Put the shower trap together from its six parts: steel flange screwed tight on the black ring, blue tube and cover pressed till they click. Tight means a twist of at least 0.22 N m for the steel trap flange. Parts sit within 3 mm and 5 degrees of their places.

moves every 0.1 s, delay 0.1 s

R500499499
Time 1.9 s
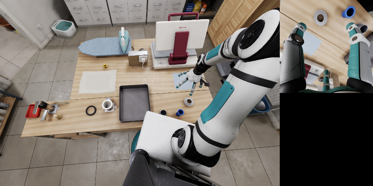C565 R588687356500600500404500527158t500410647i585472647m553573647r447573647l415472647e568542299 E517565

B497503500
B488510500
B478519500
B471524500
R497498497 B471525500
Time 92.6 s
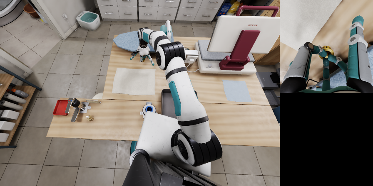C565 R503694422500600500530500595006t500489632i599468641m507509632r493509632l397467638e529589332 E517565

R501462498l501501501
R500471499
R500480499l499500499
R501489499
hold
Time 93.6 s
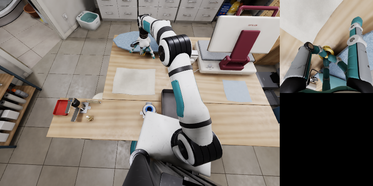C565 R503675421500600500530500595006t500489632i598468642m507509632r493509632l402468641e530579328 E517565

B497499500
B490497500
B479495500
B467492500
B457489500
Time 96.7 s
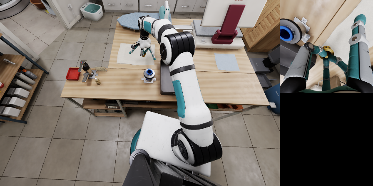C565 R504675417500600500530500595007t500489633i602467639m507510632r493509633l400468639e530573325 E517565

R514498448
R515499447i504499497l502501501
R514500449i503499497
R513500455
R509505469i502499498m497497498l502501502
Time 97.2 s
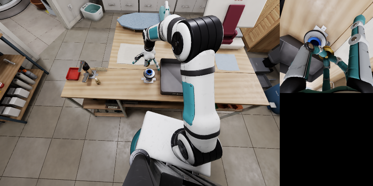C565 R512675391500600501530499595007t500489633i601467639m507510632r494509632l401468640e534552311 E517565

R505509483l503501502
R502507493l502500501
R501502498i505498496l500499500
R500500499l498499499
Ri506498496
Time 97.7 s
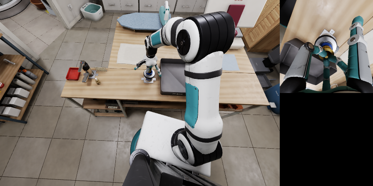C565 R514679382500600500530500595006t500489633i599468641m507509633r494509632l404469641e535549308 E517565

Rm497498498r501498499l498500499
hold
hold
R505504500
R508509502
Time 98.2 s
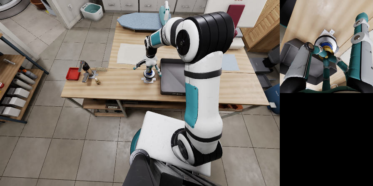C565 R514679382500600500530500595007t500489633i604466637m506510633r493509632l401468640e535549308 E517565

R506510502l501500500
R503509500
R501510499
R501512498
R500511498
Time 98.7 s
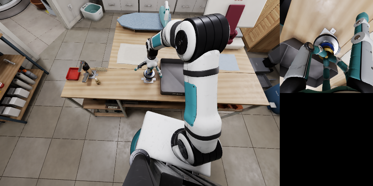C565 R516684383500600500530500595007t500489633i605466636m506510633r493509632l402468640e536552311 E517565

R500508499
R501504499
hold
Rr502498498
Ri499500500l501500501
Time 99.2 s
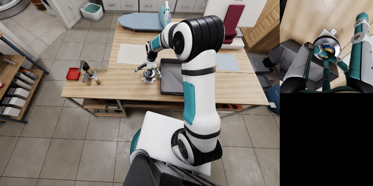C565 R516688383500600500530500595006t500489633i605466636m506509633r493509632l402468640e535554313 E517565

hold
Ri498501501r502499499
Rt500501499i500500501m499499499r501499499
R500498499t500500501i501500500m500499500r500499500l499500499
Rt500499500m500501500r500501500l499500499
R500498499m501501500r499501500
R501497499t500499499
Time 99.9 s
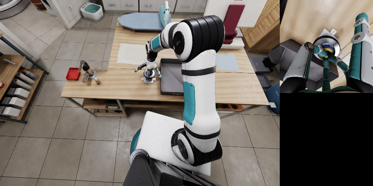C565 R516688383500600500530500595008t500488633i604466637m507510633r493509633l402468641e535554313 E517565

Rt500498500m501501500r499501500
R501494499t500495500m503504500r497504500l499500500
R501488498t500495500i504499496l492498495
R501482498r498504500l490497493
R500477499l489496492
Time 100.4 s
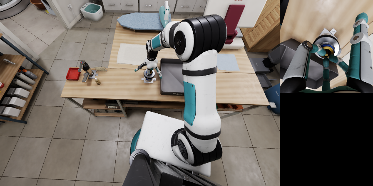C565 R516686383500600500530500595016t500483633i604466637m509513633r490512632l400468639e535552311 E517565

R500478499l492497493
R500482499
R501489499
Rl498499498
hold
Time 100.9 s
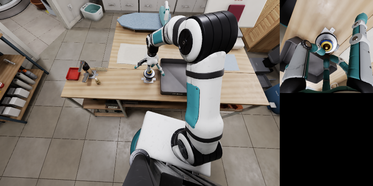C565 R516676383500600500530500595020t500482633i604466637m510514633r490514633l388464630e536548307 E517565

hold
hold
Ri509497492
Rt500491507i505498496m505507507r495507507l504501504
Rt500471516i496501503m518525516r482525516l512504510
Rt500447516i484505510m533545516r467545516l521507515
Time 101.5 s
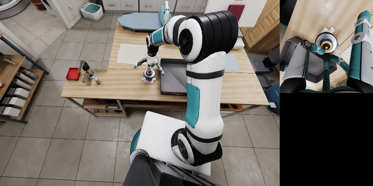C565 R516676383500600500530500595028t500477637i607465634m513518637r487518636l389463630e537548307 E517565

Rt500441507i479507512m534547507r466547508l523508514
Rt500456498m527537498r473536498l517506509
hold
hold
Rr498503499
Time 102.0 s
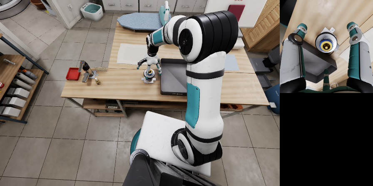C565 R516676383500600500530500595158t500411647i587472646m552572647r448571647l414472646e537548307 E517565

hold
R501497499t500506500i498501500m499499500r502499500l502501500
R501488498t500511500i494502500m497496500r504495500l505502500
R503476497t500512500i492503500m495493500r505493500l508502500
R510465494t500509500i491503500m494492500r506492500l509503500
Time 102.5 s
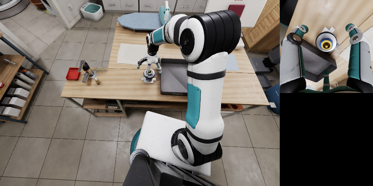C565 R516673383500600500530500595153t500418647i582473647m551570647r450569647l418474647e537547306 E517565

R518459490t500506500i490503500m494492499r506492500l510503500
R529462484t500505500i490503500m494492500r506491500l510503500
R538468480t500504500i490503500m494492500r506491500l510503500
R544475477t500504500i489503500m494491500r506491500l510503500
R546480476t500505500i489503500m494491500r507491500l510503500
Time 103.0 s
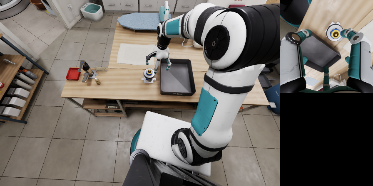C565 R530654376500600500530500595125t500428647i567478647m541557647r459556647l433478647e544537293 E517565

R546482476t500507500i489504500m494491500r507491500l510504500
R546482476t500508500i490504500m494492500r507491500l511504500
R547481475t500508500i489504500m493491500r507491500l511504500
R547481475t500508500i489504500m493491500r507491500l511503500
R546481476t500508500i489504500m493491500r507490500l511503500
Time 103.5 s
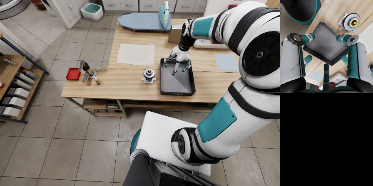C565 R556644364499600500530500595096t500439647i551484647m532544647r469543647l449484647e552530277 E517565

R546482476t500508500i489503500m493491500r507490500l511503500
R547482476t500509500i489503500m493490500r507490500l511504500
R547481476t500510500i488503500m493490500r507490500l512504500
R547481475t500511500i490503500m493490500r503495500l511504500
R547482475t500512500i494502500m496495500r503495500l506502500
